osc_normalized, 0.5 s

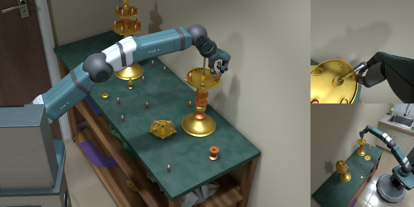R 310 -697 296, 0 0 -100, 32 -95 0, 1, tips 16 36 124, 16 58 125, 7 45 63. Base. Camera -988 -404 1253, 76 -3 -65, -4 -100 0

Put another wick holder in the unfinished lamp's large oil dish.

[0.001, -0.002, -0.005, 0.000, 0.000, 0.000, 1.00, 0.000, 0.000, 0.000, 0.000, 0.000, 0.000, 0.000, 0.000, 0.000, 0.000, 0.000, 0.000]
